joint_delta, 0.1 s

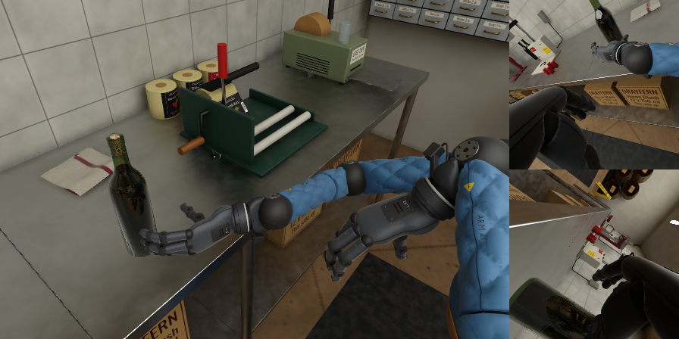R joints 65 35 -51 92 -3 -42 -27, 769 -249 109, 85 -52 -9, 52 85 0, 96, tips 17 -13 122, 29 106 123, 6 107 125, -18 107 121. L joints 111 -3 -69 104 68 -116 97, 424 -85 187, 0 0 -100, -100 0 0, 96, tips 17 13 122, 29 -106 123, 6 -107 125, -18 -107 121. Torso joints 274. Camera 650 265 646, -9 -79 -61, -100 9 2

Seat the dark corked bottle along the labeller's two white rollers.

R502500500494503505499500t500502501i500498501m500497500r500497500
